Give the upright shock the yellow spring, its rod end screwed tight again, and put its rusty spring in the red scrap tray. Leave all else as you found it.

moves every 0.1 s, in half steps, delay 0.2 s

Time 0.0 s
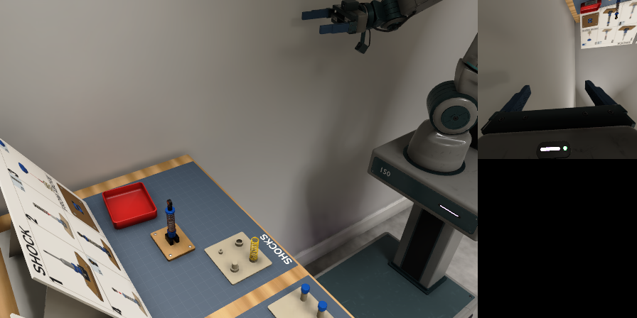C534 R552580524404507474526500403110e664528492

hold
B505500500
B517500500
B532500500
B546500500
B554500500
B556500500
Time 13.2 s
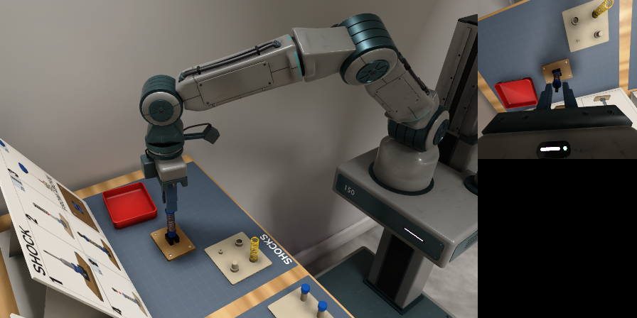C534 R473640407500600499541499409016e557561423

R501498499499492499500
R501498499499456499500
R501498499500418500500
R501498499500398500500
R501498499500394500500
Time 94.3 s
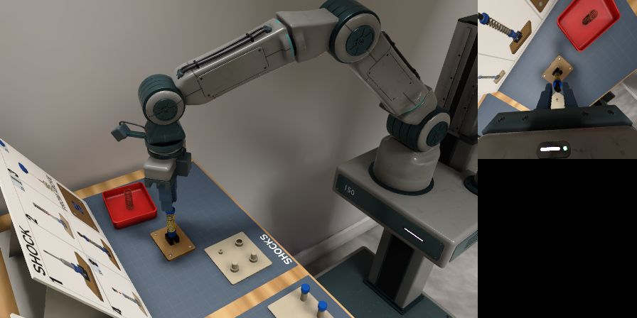C534 R473639407501600499505501600021e552557438

R500500500500396500500
R500500500500396500500
R500500500500396500500
R499500501500396500500
R500500503500394500500
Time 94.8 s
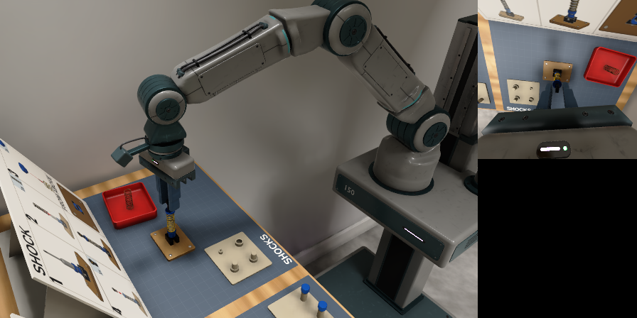C534 R473639407500600499420501560021e549556444

R501500501500394500500
R500500500500396500500
R500500500500396500500
R500500500500396500500
R500500500500396500500
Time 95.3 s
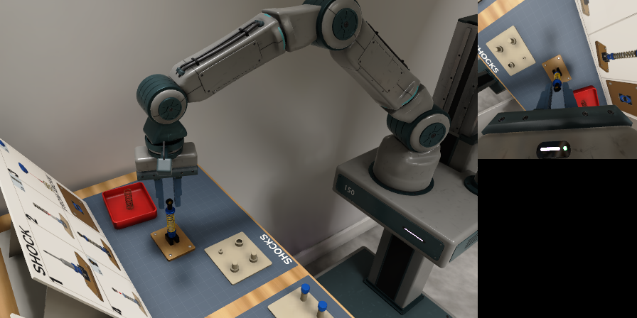C534 R473639407501600499406500466021e546557450

R500500500500396500500
R500500500500394500500
R500502500500394500500
R500502500500396500500
R500500500500404500500
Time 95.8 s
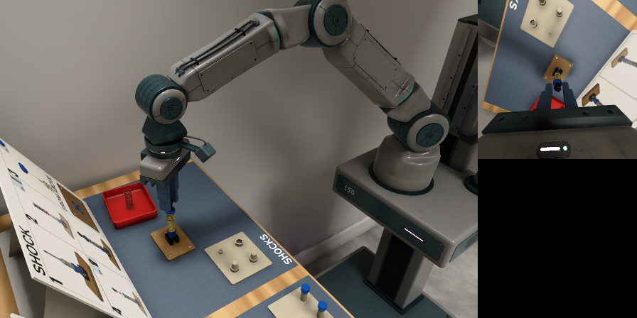C534 R473639407501600499476500403021e543559456

R500498500500440500500
R500500500500478500500
hold
R500500500499500499479
hold
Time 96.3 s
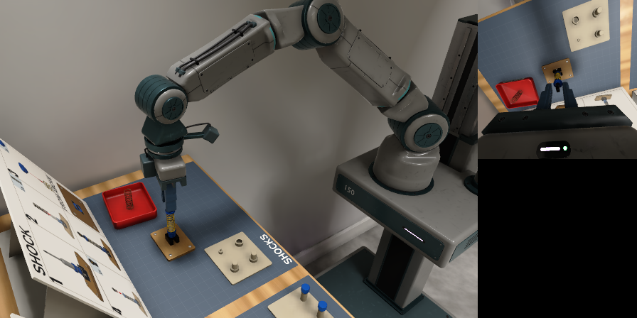C534 R473639407500600500541499409021e541561459

hold
hold
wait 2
R500500503501544501500
R500500503501588501500
R499500501500604500500
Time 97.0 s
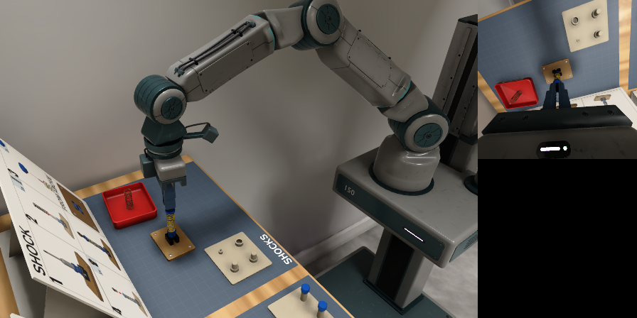C534 R473639407501600499541499409005e541561459

R499500501500606500500
R500500500501606501500
R500500500501606501500
R500500500500604500500
R500500500500604500500
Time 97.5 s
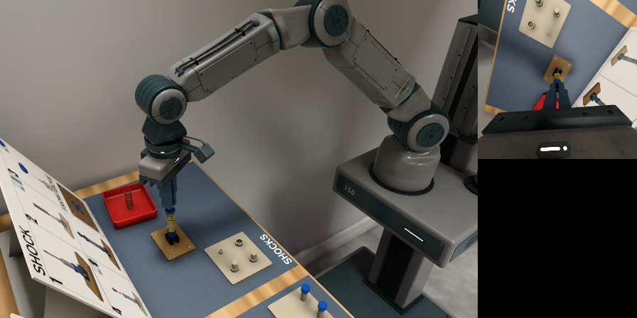C534 R473639407501600499453499412005e544559454

R500500500500604500500
R500500500500604500500
R500500500500606500500
R500500500501606499500
R499500499501604499500
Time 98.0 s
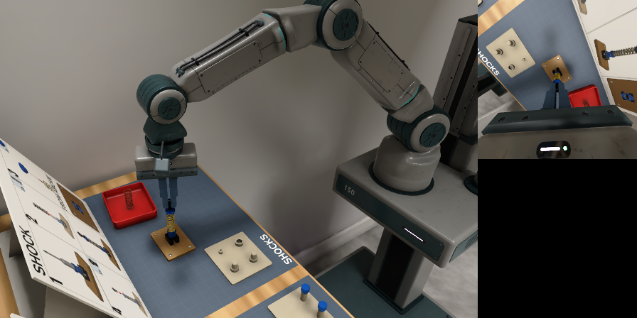C534 R474639407501600499401500489005e547557448

R499500499500604500500
R499500499501604501500
R497500500501604501500
R497498500500606500500
R497498500500606500500
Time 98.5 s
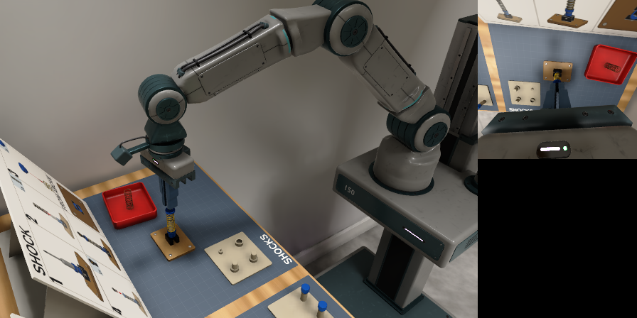C534 R474640407500600499436501577005e550556442

R497498500500604500500
R497498500500604500500
R499498499500604500500
R499498499500604500500
R499498499500606500500
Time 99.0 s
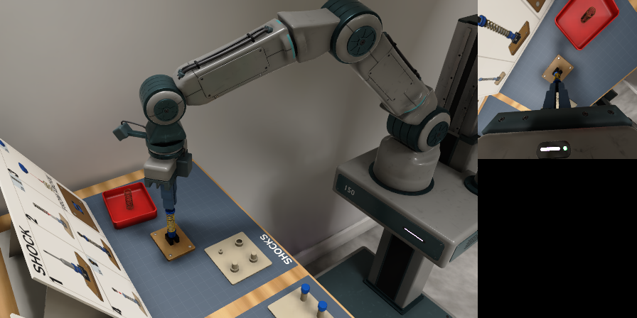C534 R474640407501600499528501596005e553557436

R499498501500606500500
R499498501500604500500
R500498500501604501500
R500498500501604501500
R500498500500604500500
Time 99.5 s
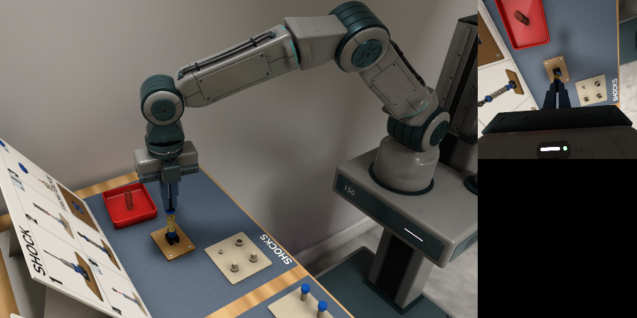C534 R473640407501600498596500530005e555558430

R500498500501604499500
R501498501500606500500
R501498501500606500500
R503498500500598500516
R503498500501560499500
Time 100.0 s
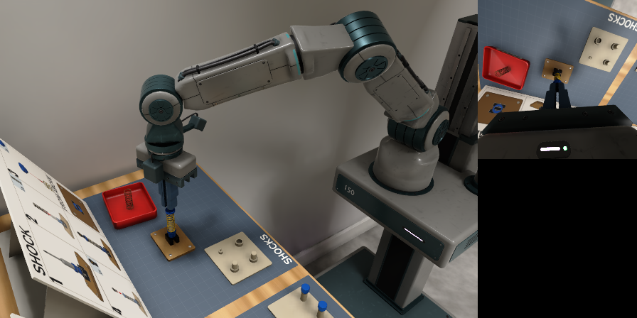C534 R473640407501600499578499437005e557561424

R503498500501522499500
hold
hold
hold
R499500501500456500500
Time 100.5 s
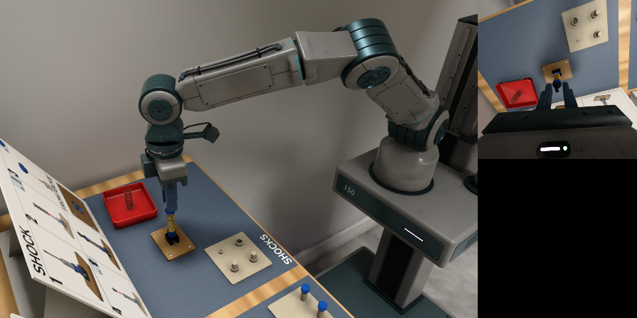C534 R473639407501600499540499408021e558562420

R499500501500412500500
R499500501499396501500
R500500500500394500500
R500500500500394500500
R499498501500396500500
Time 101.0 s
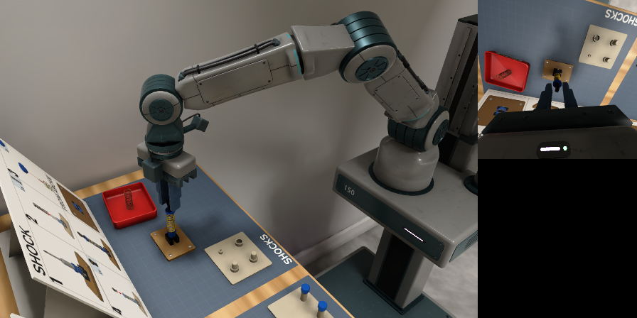C534 R473640407501600499586499448021e557560424

R500498503500396500500
R500500500500396500500
R500502500500396500500
R500500500500396500500
R500498500500394500500
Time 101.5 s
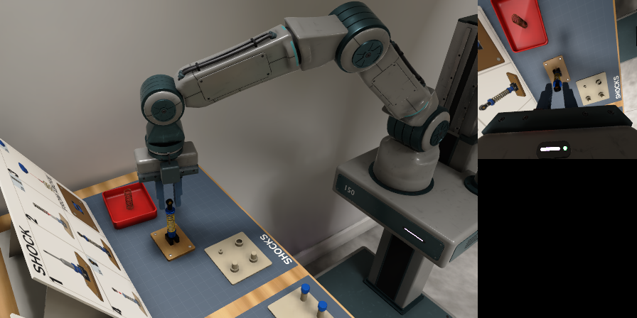C534 R473640407500600499591500542021e555558430

R500500500500394500500
R500500500500396500500
R500500500501396499500
R499500501501396499500
R499500501499396499500
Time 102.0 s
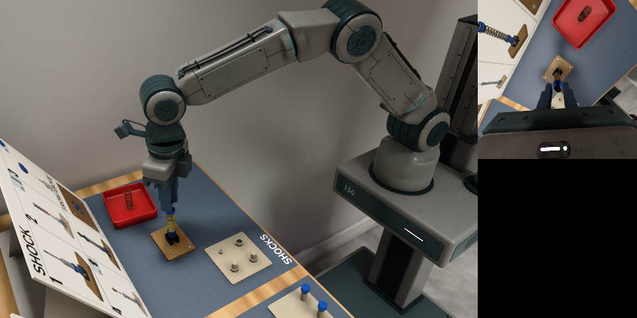C534 R473639407500600499515501599021e552556437

R501500501499396499500
R501500501500394500500
R500500500500394500500
R500500500500396500500
R500500500500396500500
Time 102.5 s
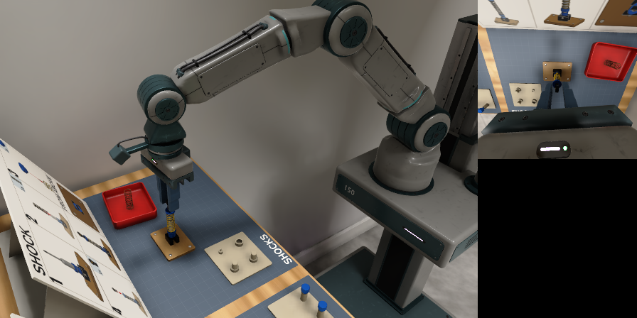C534 R473640407501600499426501567021e550556443

R500500500500396500500
R499500501500396500500
R500502500500396500500
R500502500500394500500
R500500500499394501500
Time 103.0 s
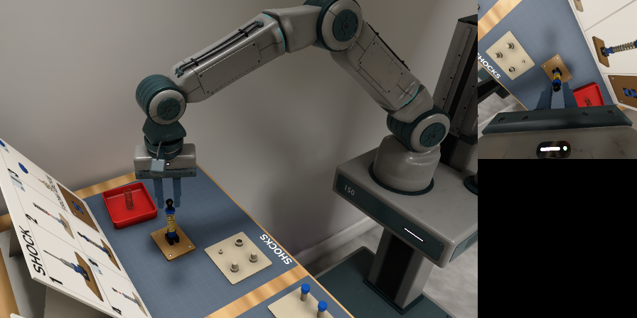C534 R473639407501600499403501476021e547557449

R499498501499396501500
R500500500500396500500
R500500500500396500500
R500500500500396500500
R501500501500396500500
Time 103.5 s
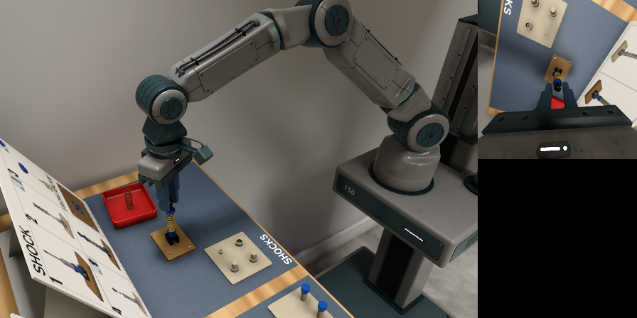C534 R473640407500600499466499406021e544559455

R500502500500402500500
R500500500500438500500
R500500500
hold
R500500500500500500479
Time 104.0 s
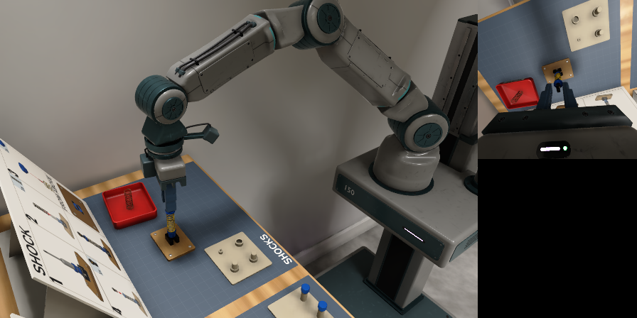C534 R473639407500600499541499409021e541561460

R500500500
hold
hold
hold
hold
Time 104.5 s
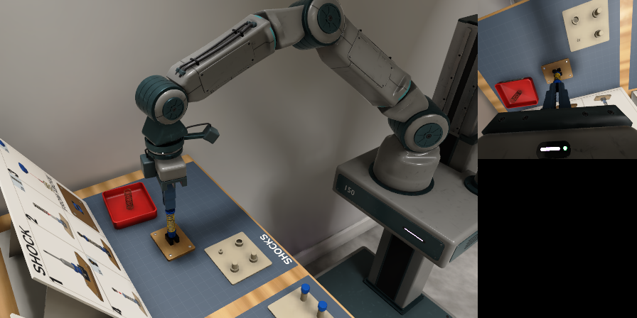C534 R473639407500600499541499409005e541561459

R499502501500544500500
R499500501500588500500
R499500501500604500500
R499500501500604500500
R500500500500606500500
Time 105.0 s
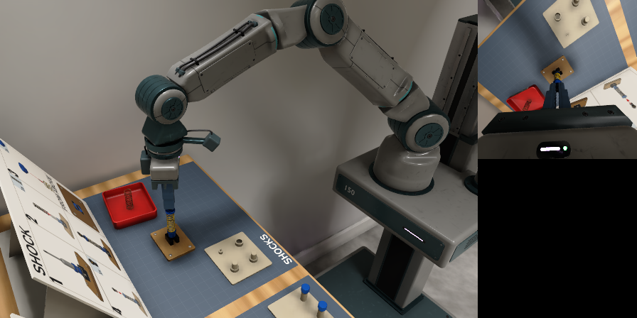C534 R473639407501600499501499400005e542560458

R500500500500606500500
R500500500500604500500
R500500500500604500500
R500500500500606500500
R500500500500606500500
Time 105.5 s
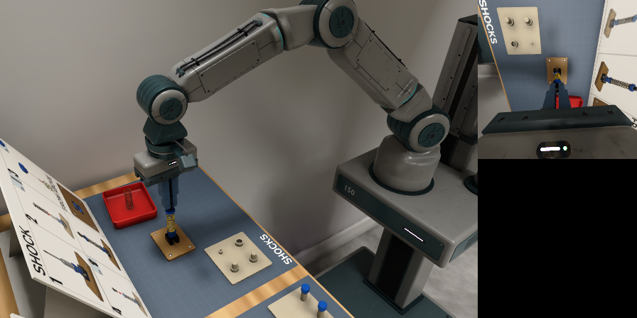C534 R473639407500600499417500444005e546558452

R500500500500604500500
R500500500500604500500
R499500499500604500500
R499500499500604500500
R499500499500604500500
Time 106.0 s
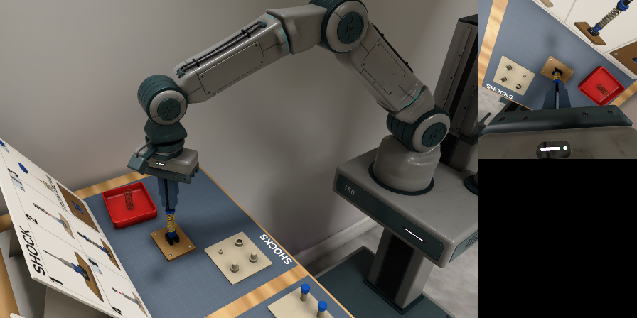C534 R474640407501600499407501538005e548556446

R497500500500606500500
R497500500500606500500
R497500500500604500500
R497500500500604500500
R497498500500604500500
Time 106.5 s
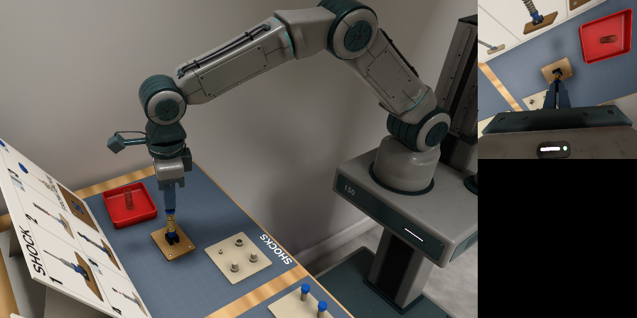C534 R474640407501600499480501598005e551556440

R499498499500604500500
R499498499500606500500
R500498500500606500500
R499498501500604500500
R499498501500604500500
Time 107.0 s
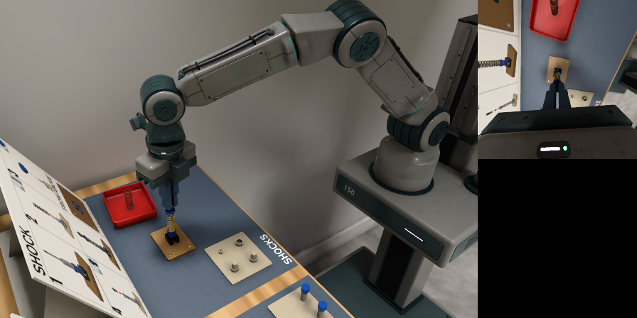C534 R474640407501600499570500571005e554557433

R500498500500604500500
R500498500501604499500
R500498500501604499500
R500498500501606501500
R501498501503606500500
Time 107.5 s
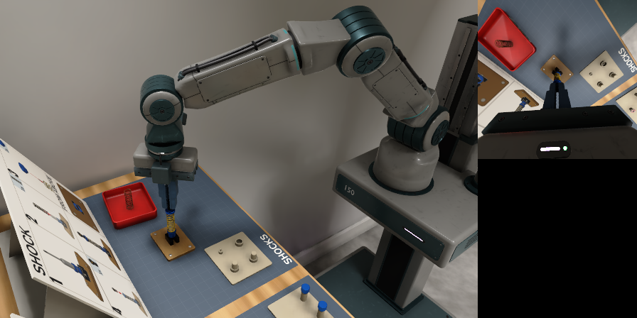C534 R473640407501600498598499481005e555559427

R501498501501604499500
R503498500500596500516
R503498500500562500500
hold
hold
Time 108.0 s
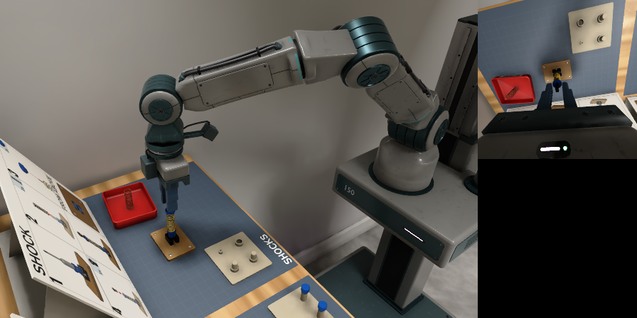C534 R473640407500600498544498410021e558562421

hold
hold
R499500501501456499500
R499500501500414500500
R499500501500396500500
R501500501500394500500
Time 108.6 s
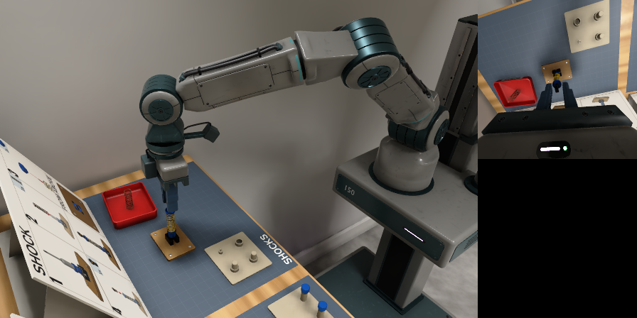C534 R473640407501600499552499414021e557562421

R500500500500396500500
R500500500500396500500
R500498500500396500500
R500500500500394500500
R499500501500394500500
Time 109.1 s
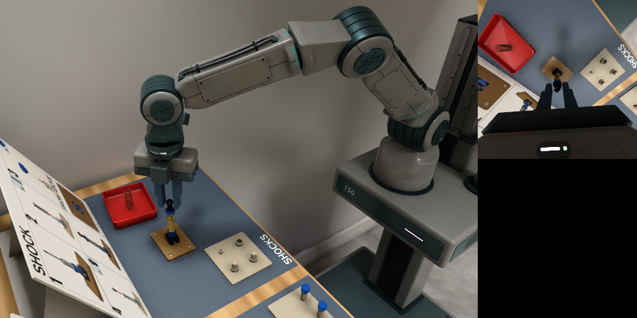C534 R473640407501600499600499495021e555559428

R499500501500396500500
R500500500500396500500
R500500500500396500500
R501500501500396500500
R500500500500396500500
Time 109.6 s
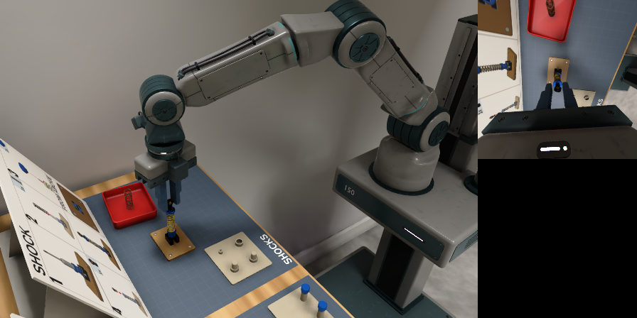C534 R473640407500600499560501580021e553557434

R500500500500394500500
R499500501500394500500
R500500500501396499500
R500498500500396500500
R500500500500396500500
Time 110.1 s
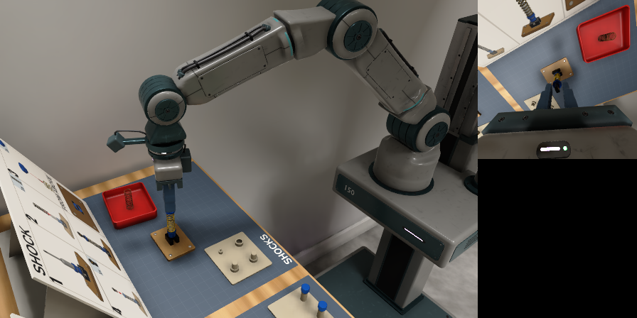C534 R473640407500600499466501594021e551556440

R500500503500396500500
R500500500500396500500
R500500500500396500500
R500500500500394500500
R500502500500394500500
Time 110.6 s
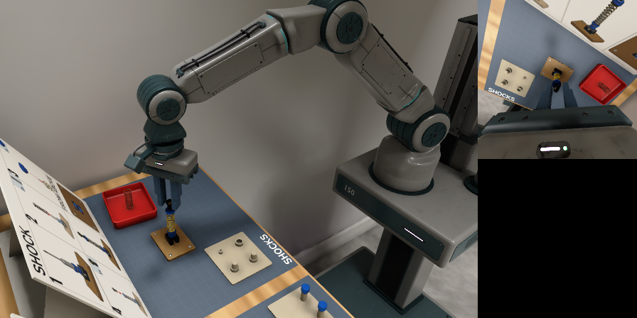C534 R473640407500600499403501525021e548557446

R500502500500396500500
R500500500500396500500
R500500500500396500500
R500500500500396500500
R500500500500396500500
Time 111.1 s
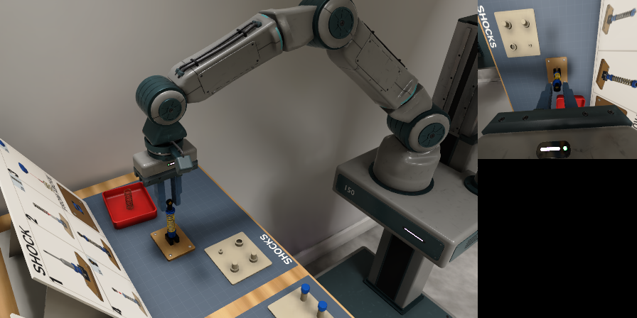C534 R473640407501600499426500433021e545558452

R499500501500396500500
R500500500500394500500
R500500500500402500500
R501500501500440500500
R500500500499478499500
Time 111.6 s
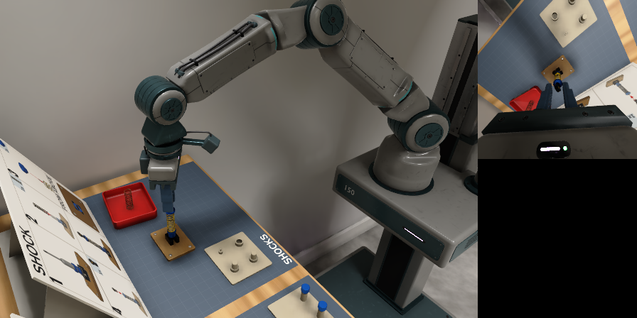C534 R473640407501600500515499401021e542560458

hold
R500500500500500500479
hold
hold
hold
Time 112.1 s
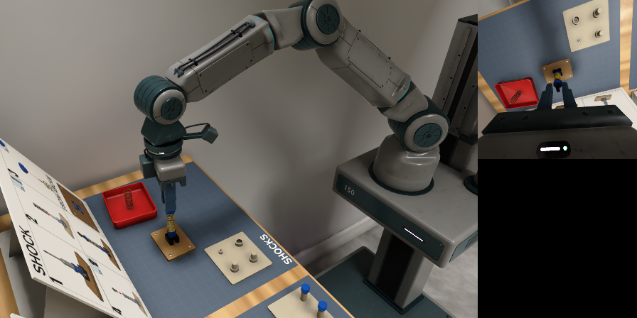C534 R473640407501600499541499409006e541561459

hold
hold
R500500503500544500500
R500500503500588500500
R501500501500606500500
R501500501500606500500
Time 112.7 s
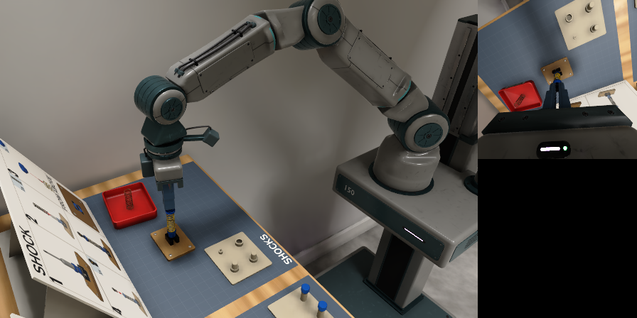C534 R473640407501600499521499402005e541561459

R501500501501606501500
R501500501500606500500
R500500500500604500500
R500500500501604499500
R500500500501604499500
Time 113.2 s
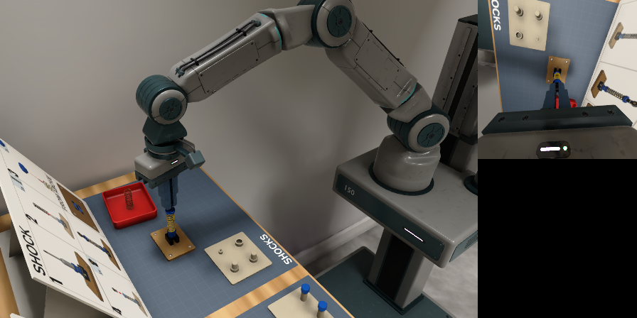C534 R473640407500600499430499429005e545558453

R500500500500604500500
R499500499500606500500
R499500499500606500500
R499500499500604500500
R499500499501604501500
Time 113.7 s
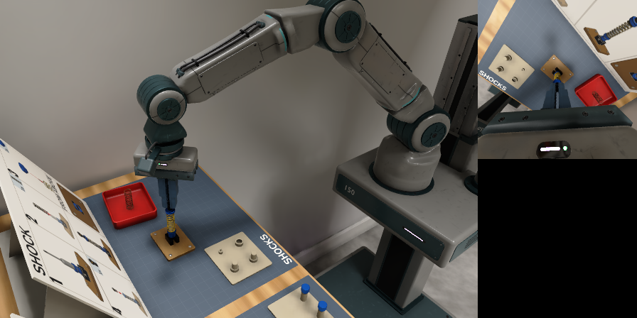C534 R474640407501600499402501519005e548557447

R499500499501604501500
R499500499500606500500
R497498500500606500500
R497498500500604500500
R497498500500604500500
